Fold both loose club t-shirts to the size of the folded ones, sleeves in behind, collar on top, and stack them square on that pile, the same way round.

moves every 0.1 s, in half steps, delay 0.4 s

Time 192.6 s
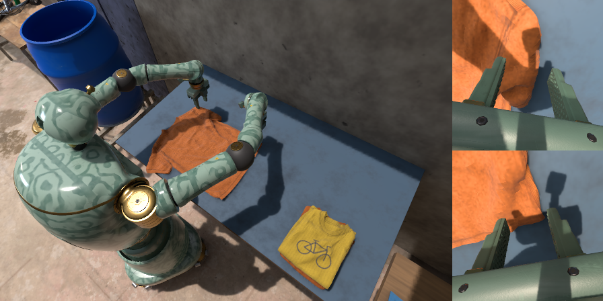C558 R515737417500600500560500580045e497666349 L450737468500600500560500580049e383670444

R509518500 L497516501498500499497
R518536500502502501500 L497536501498500499494
R515546501501502503500 L497546501
R509542500 L498544499
R503544499 L496546498
R500542500 L498542499
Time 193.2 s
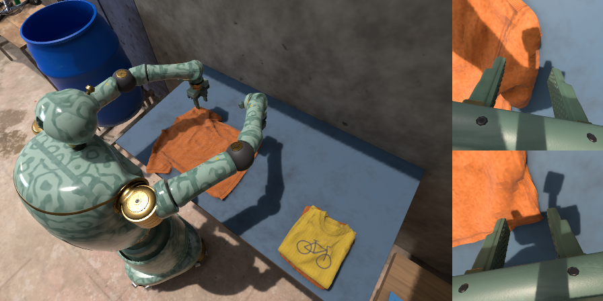C558 R516739417501600500560500580045e497667349 L450738468500600500560500580046e383670444

R500528500 L500526500
hold
hold
hold
hold
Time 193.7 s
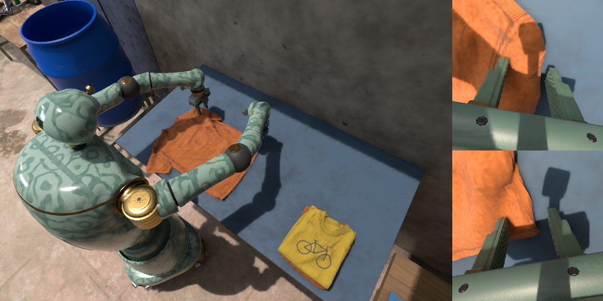C558 R518751417499600500560500580045e495675352 L449751469500600499560500580043e384678441

R498500499 L500500500
R498502499 L499502497
R500504500 L499506497
R500506500 L498506499
L500506500
L500506500
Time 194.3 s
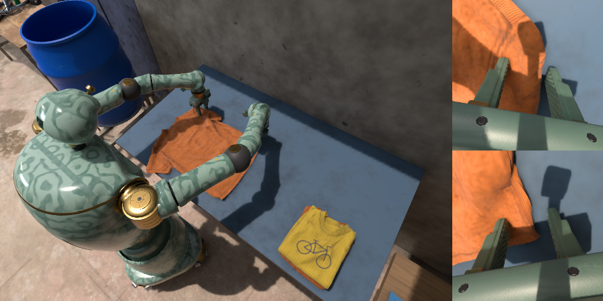C558 R518752417499600500560500580045e495676352 L449752469500600500560500580043e385679441

R499506497
R497506496500500500493 L499504497499500502493
L497504496
R499504497501500498493 L497504496500500500492
R499504497
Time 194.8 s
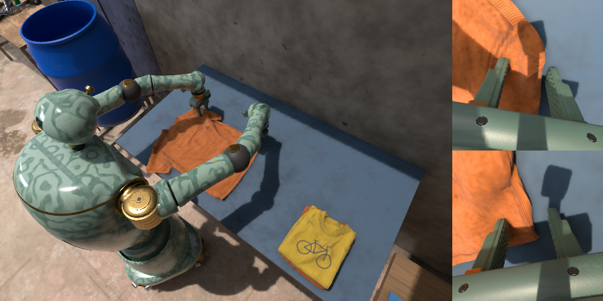C558 R518753417499600500560500580045e494676352 L449753468501600500560500580043e385680440

R499506497500500500493 L499506497502500501495
R496506494 L495506496
R493506492502500501476 L493504492500500500476
R494506490 L493506492
hold
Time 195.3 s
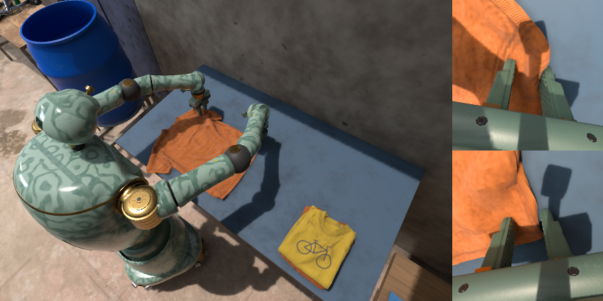C558 R518753416500600500560500580031e495676351 L449753468500600499560501580029e385680441

R499506497
L498504499
hold
hold
R500496496498500499500 L497492496502502501500
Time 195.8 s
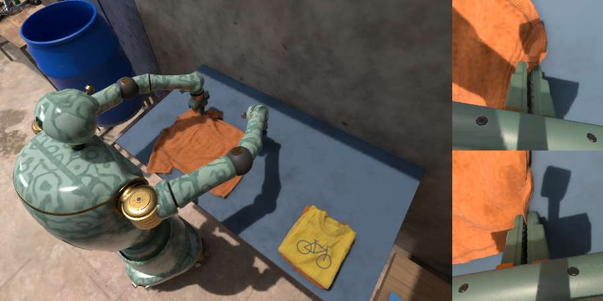C558 R517753415499600501560500580003e497675349 L448753467500600499560500580003e383679443

R499484493 L497478496
R496472494 L495466496
R496464494 L495460493
R492462489 L492458489
R488462483498500499500 L486460482
R481468475 L481466475
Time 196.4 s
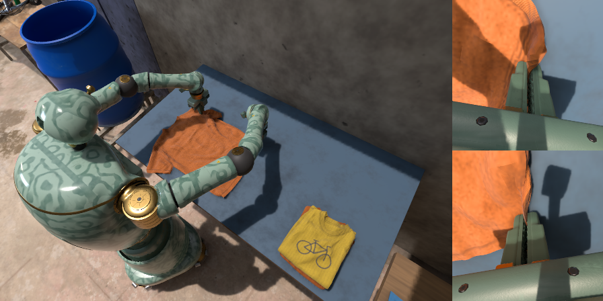C558 R517751414500600500560500580003e497674348 L448750466500600500561500580003e381678444

R477474469500500500500 L476472468500500500500
R475486465 L473482464
R472494462 L470492461e470478516
R471502464 L470504461e473482514
R474510467 L473510464
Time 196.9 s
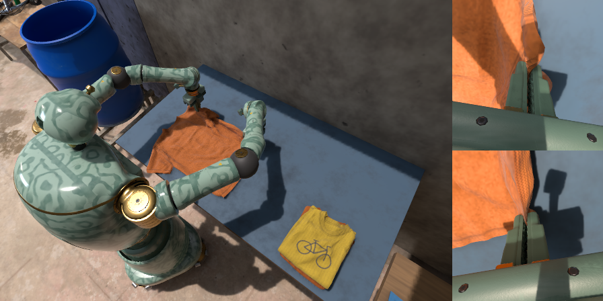C558 R513741410500600500560500580003e500667343 L444741462500600500561500580003e376670449

R480520472 L478518472
R485526477 L484526479
R489528486 L489530486
R493526492 L494528490
R495516496 L495516496
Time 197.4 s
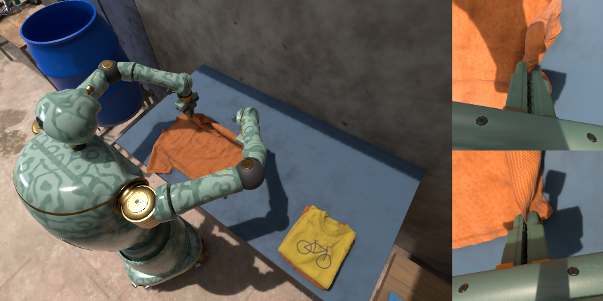C558 R506742401500600500560500580003e504665333 L437741452500600500560500580003e368665453

R499504497
hold
hold
R495500496 L499500497
R492502489 L498502495
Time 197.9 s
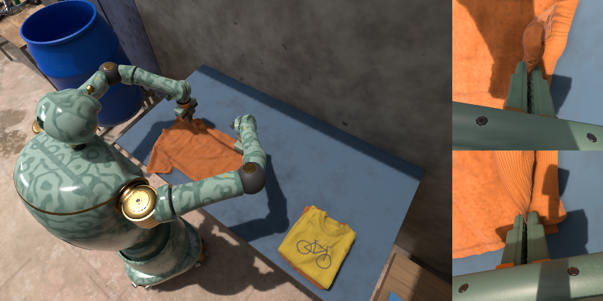C558 R504748398500600499560500580003e505668330 L434747449500600500561500580003e366669454

R491502487 L496504494
R490502488
R493502492 L497500496
R497500496
hold
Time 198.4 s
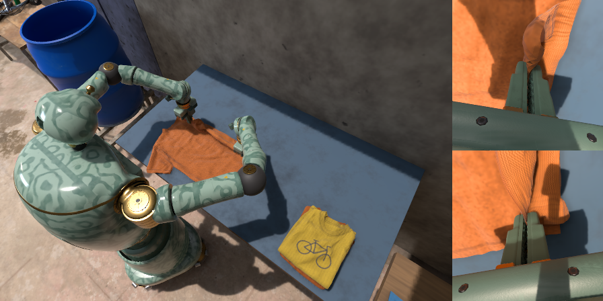C558 R503748397500600500560500580003e505668329 L434747448500600500561500580003e366669454

hold
L500500500
R499500497502500501519 L498500499501498498518
R495500496 L495500496
R491500491501498498528 L493500492500500500528
R489498486 L491500487500500500500
R487496480500500500505 L486498482500500500504
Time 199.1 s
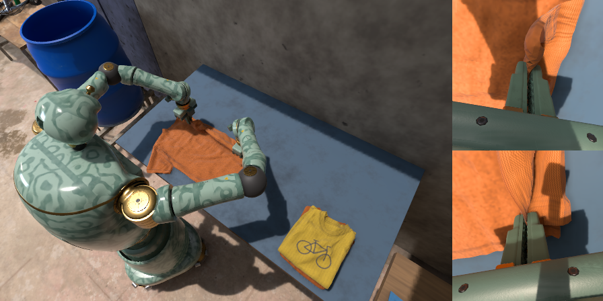C558 R502749396500600500560500580003e505669328 L434748448500600500561500580003e366669454

R485496477 L484496479
R481496475 L481496475
R478496472 L478496472
R477490469 L477490469
R477480466 L476480468
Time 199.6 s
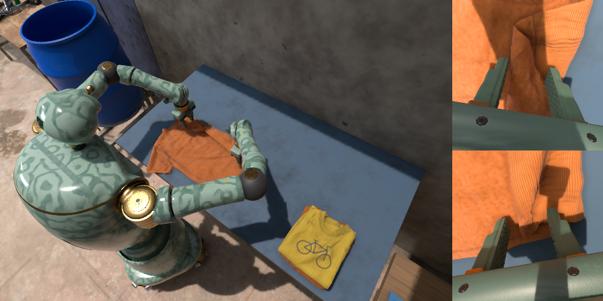C558 R500749393500600500560499580044e506668325 L432748445501600500560500580044e364668455

R479464470 L478464472
R483448476 L482446478
R488430483 L488430483
R494418490 L492418489
R495432496 L496430494
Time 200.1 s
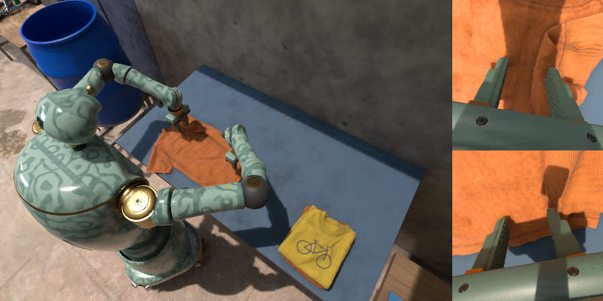C558 R494746385500600501560499580044e507667318 L426745438501600500560499580044e361665456

R496466498 L499466497
L500492500
hold
R500500500
hold
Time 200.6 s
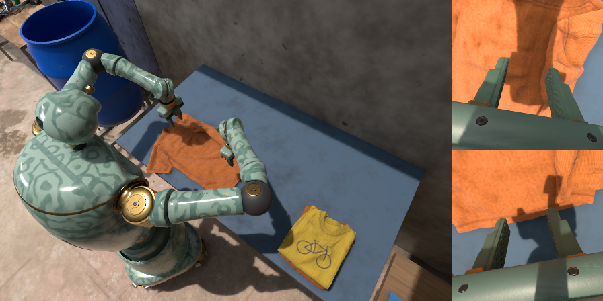C558 R492729381500600501560499580044e507659312 L423728434501600500560499580044e357653456

R499500497 L502500501
R493498488 L516504508
R487496476 L532508516500500500497
R484496465 L545512522
R481496462 L554514526
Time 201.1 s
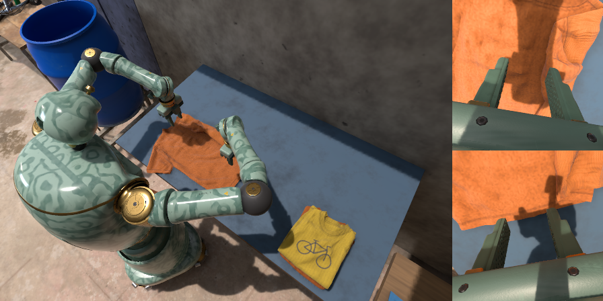C558 R492728381500600500560500580044e507659312 L423727434500600500560500580044e357653456

R480496459 L556514527
R480494459 L554512526
R482494464 L548510524
R485496471 L540510522
R490498484 L522506513
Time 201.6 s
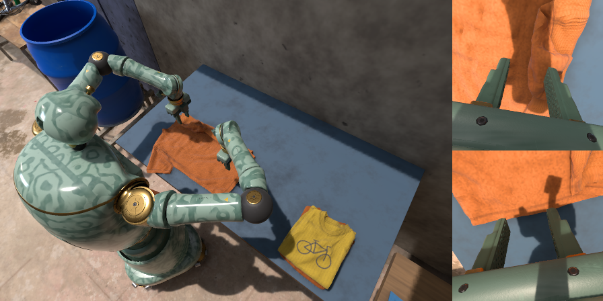C558 R488727375500600501560499580044e507659306 L433729439500600500560500580041e365656454

hold
R498498499
hold
L500500500
L498512508
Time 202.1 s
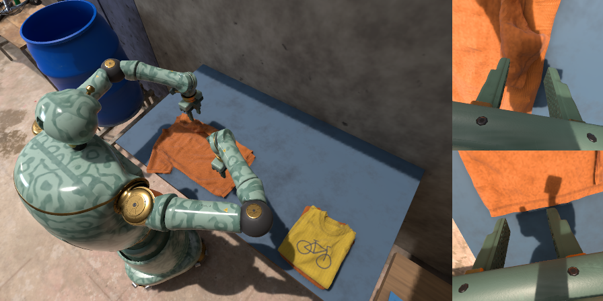C558 R484726366500600501560499580044e506660298 L444732444500600500560500580041e374661450

L496526513
L495536515e502516501
L493540514502502501500
L496542509
L497542505500500500500
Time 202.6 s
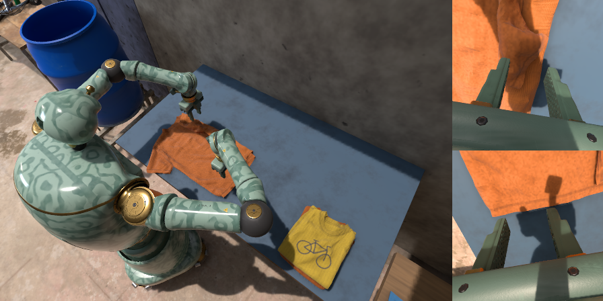C558 R484726366500600500560500580044e506660298 L444733445500600500560500580041e374662450

L497540501
L498534499
L498520499
hold
hold
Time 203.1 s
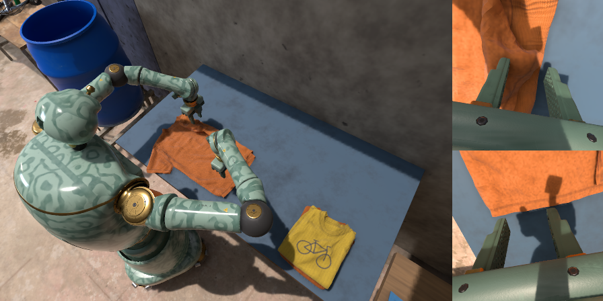C558 R484726366500600500560500580044e506660298 L443745448500600500561500580041e374668450

L500498500
hold
L496498494
L492498489500498500490
L490498488
L490498488500500500490
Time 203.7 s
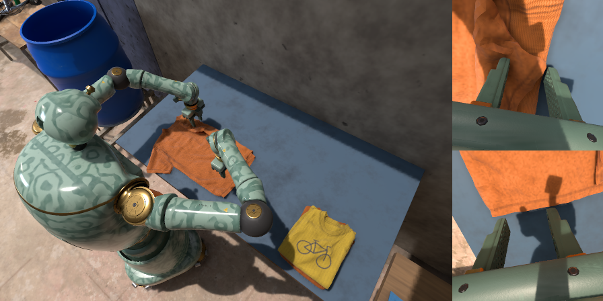C558 R484726366500600500560500580044e506660298 L443749448500600500560500580041e375672450

L492500489500500500490
L492500489500500500503
hold
hold
hold
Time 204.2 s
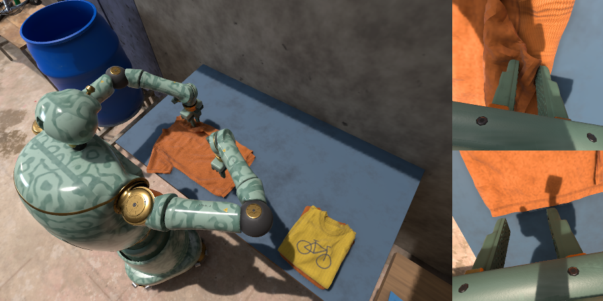C558 R484726366500600500560500580044e506660298 L441749446500600501560500580021e373671450

L499498497500500500490
L499498497500500500490
L500498500500500500490
L500500500500500500493
L500500500500500500493
L498500499500500500495
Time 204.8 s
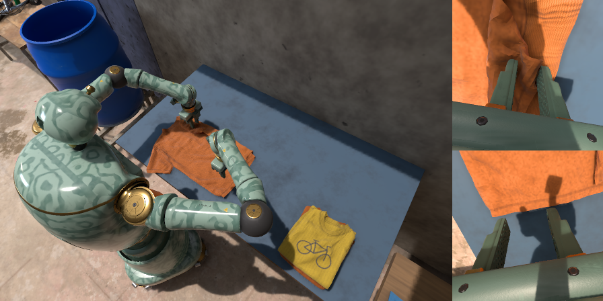C558 R484726366500600500560500580044e506660298 L440749445500600500560500580024e373670451

L498498499
hold
hold
hold
hold
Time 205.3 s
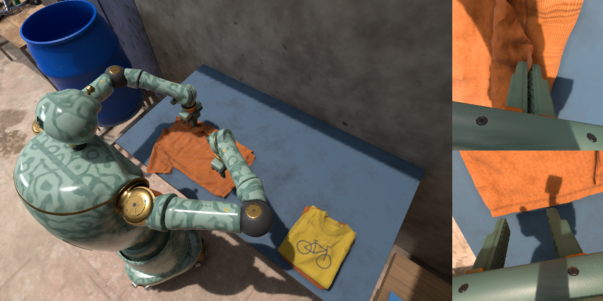C558 R484726366500600500560500580044e506660298 L440749445500600500560500580003e373670451

hold
L497486496
L495474493
L491468487498502499500
L487472480
L479476474
L476480468
L473488464
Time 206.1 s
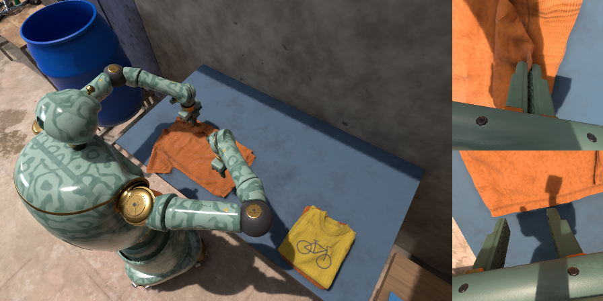C558 R484726366500600500560500580044e506660298 L440746444500600501560500580003e372669451

L471498464
L473510464
L474516467
L475518470
L478518472e497498501
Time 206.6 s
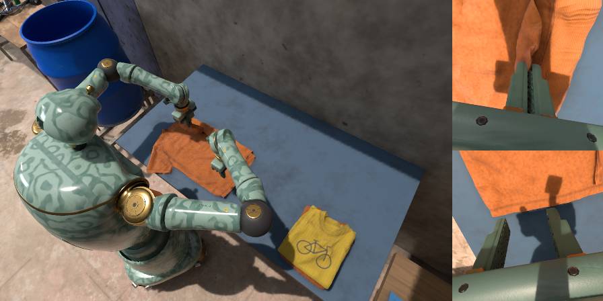C558 R484726366500600500560500580044e506660298 L434741437501600500560500580003e368663454

L481516475
L486516480
L490510488
hold
hold
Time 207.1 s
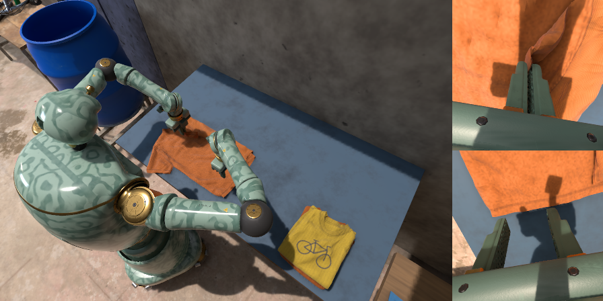C558 R484726366500600500560500580044e506660298 L428745428500600499560500580003e366663454

hold
L499500497502500501519
L497500496
L495500496502498501533
L491498491
L489498486500500500505
